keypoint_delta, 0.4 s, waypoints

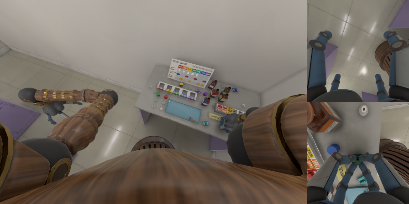R 547 806 184, 0 100 -1, -95 0 -30, 19, tips 0 -20 178, 18 -1 178, -1 18 178, -18 1 178. L -682 774 288, -1 100 0, 67 0 74, 195, tips 0 110 179, 110 0 179, 0 -110 179, -110 0 179. Camera 846, 0 90 45, 100 0 0

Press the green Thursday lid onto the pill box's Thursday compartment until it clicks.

R499478500487500495515499504t500506497i490501495m501492496r507499496 L499500500501500499501501500
